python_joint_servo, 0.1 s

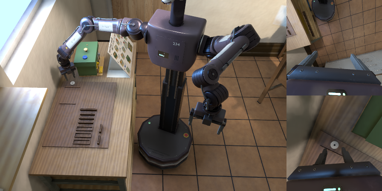R joints 60 87 -127 52 -28 33 22, 179 -745 939, 0 1 -100, -81 59 1, 48. L joints 145 24 -145 74 -84 53 118, 545 285 1404, 0 0 -100, 0 100 0, 110. Torso joints 941. Base. Camera 1137 254 2266, -58 -24 -77, -38 93 -1
right.servo_j([1.041, 1.513, -2.212, 0.908, -0.482, 0.579, 0.387])
right.gripper.move(0.048)
left.servo_j([2.528, 0.413, -2.536, 1.284, -1.463, 0.926, 2.054])
left.gripper.move(0.110)
torso.move(0.941)
base.move(0.000, 0.000, 0.000)

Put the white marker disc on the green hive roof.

right.servo_j([0.963, 1.467, -2.227, 0.879, -0.372, 0.597, 0.477])
left.servo_j([2.529, 0.414, -2.536, 1.285, -1.464, 0.926, 2.054])
